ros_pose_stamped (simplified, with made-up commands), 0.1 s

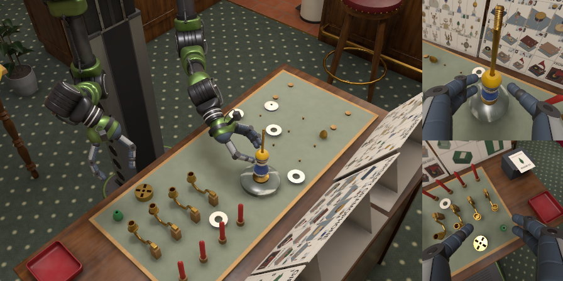R 443 -389 222, 51 -21 -83, -37 -93 0, 66, tips 0 -42 145, 12 41 147, -12 41 147. L 639 -37 157, 77 33 -54, 39 -92 0, 50, tips 0 34 146, 12 -32 146, -12 -33 147. Base. Camera 1182 -725 1112, -50 48 -72, 72 70 -4
right_pose: {position: {x: 0.4433, y: -0.3892, z: 0.2216}, orientation: {x: 0.940, y: -0.181, z: 0.283, w: 0.056}}
right_gripper: {position: 0.0661}
right_thumb: {thumb_x: 0.0000, thumb_y: -0.0421, thumb_z: 0.1453}
right_index: {index_x: 0.0115, index_y: 0.0412, index_z: 0.1467}
right_middle: {middle_x: -0.0115, middle_y: 0.0412, middle_z: 0.1467}
left_pose: {position: {x: 0.6392, y: -0.0373, z: 0.1571}, orientation: {x: -0.861, y: -0.176, z: -0.467, w: 0.098}}
left_gripper: {position: 0.0495}
left_thumb: {thumb_x: 0.0000, thumb_y: 0.0338, thumb_z: 0.1455}
left_index: {index_x: 0.0115, index_y: -0.0324, index_z: 0.1462}
left_middle: {middle_x: -0.0115, middle_y: -0.0332, middle_z: 0.1469}
base: {forward: 0.0000, left: 0.0000, turn_left: 0.000}

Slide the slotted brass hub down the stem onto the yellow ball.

right_pose: {position: {x: 0.4362, y: -0.3686, z: 0.1784}, orientation: {x: 0.955, y: -0.150, z: 0.254, w: 0.040}}
right_gripper: {position: 0.0674}
right_thumb: {thumb_x: 0.0000, thumb_y: -0.0427, thumb_z: 0.1453}
right_index: {index_x: 0.0115, index_y: 0.0420, index_z: 0.1467}
right_middle: {middle_x: -0.0115, middle_y: 0.0420, middle_z: 0.1467}
left_pose: {position: {x: 0.6118, y: -0.0392, z: 0.1714}, orientation: {x: -0.863, y: -0.165, z: -0.468, w: 0.092}}
left_gripper: {position: 0.0506}
left_thumb: {thumb_x: 0.0000, thumb_y: 0.0338, thumb_z: 0.1456}
left_index: {index_x: 0.0115, index_y: -0.0326, index_z: 0.1462}
left_middle: {middle_x: -0.0115, middle_y: -0.0338, middle_z: 0.1469}
